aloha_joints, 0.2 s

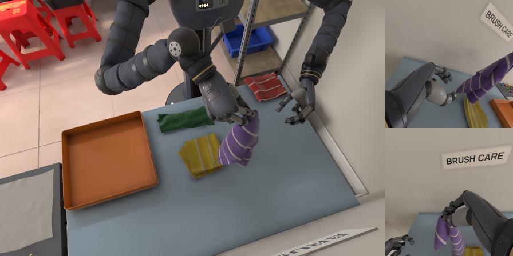R joints 61 33 -40 112 45 -77 83, 601 -69 377, 24 66 -71, 97 -23 11, 0, tips 15 38 126, 24 50 126, 7 51 127, -10 43 56, -22 42 51. L joints 35 57 -52 114 41 -22 95, 550 115 202, 17 -89 -43, -98 -18 0, 30, tips 15 -24 124, 24 -69 125, 6 -70 125, -10 -40 66, -22 -39 59. Torso joints 706. Base. Camera 829 -262 847, -44 10 -89, 28 96 -3
[0.611, 0.991, -0.904, 1.996, 0.720, -0.385, 1.659, 0.31, 0.015, -0.024, 0.124, 0.024, -0.069, 0.125, 0.006, -0.070, 0.125, -0.010, -0.040, 0.066, -0.022, -0.039, 0.059, 1.071, 0.583, -0.693, 1.963, 0.778, -1.336, 1.441, 0.00, 0.015, 0.038, 0.126, 0.024, 0.050, 0.126, 0.007, 0.051, 0.127, -0.010, 0.043, 0.056, -0.022, 0.042, 0.051, 0.706, 0.000, 0.000, 0.000]

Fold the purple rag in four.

[0.611, 0.991, -0.904, 1.996, 0.719, -0.386, 1.659, 0.31, 0.015, -0.024, 0.124, 0.024, -0.069, 0.125, 0.006, -0.070, 0.125, -0.010, -0.041, 0.065, -0.021, -0.039, 0.059, 1.070, 0.562, -0.714, 2.009, 0.773, -1.340, 1.427, 0.00, 0.017, 0.056, 0.119, 0.021, 0.041, 0.123, 0.005, 0.042, 0.122, -0.011, 0.042, 0.056, -0.022, 0.042, 0.051, 0.706, 0.000, 0.000, 0.000]
